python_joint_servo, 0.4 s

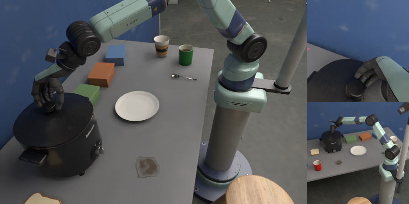R joints -34 44 13 61 151 -35 -114, 612 508 245, 0 41 -91, 100 0 0, 45, tips 15 16 124, 21 78 125, 4 74 126, -12 72 122, -27 74 109. Camera 154 912 705, 22 -71 -67, -96 -26 -3
arm.servo_j([-0.593, 0.773, 0.221, 1.066, 2.629, -0.613, -1.991])
arm.gripper.move(0.045)
arm.move_thumb(0.015, 0.016, 0.124)
arm.move_index(0.021, 0.078, 0.125)
arm.move_middle(0.004, 0.074, 0.126)
arm.move_ring(-0.012, 0.072, 0.122)
arm.move_little(-0.027, 0.074, 0.109)

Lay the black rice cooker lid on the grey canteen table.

arm.gripper.move(0.021)
arm.move_thumb(0.020, 0.066, 0.104)
arm.move_index(0.020, 0.051, 0.118)
arm.move_middle(0.004, 0.063, 0.122)
arm.move_ring(-0.012, 0.073, 0.122)
arm.move_little(-0.027, 0.075, 0.109)
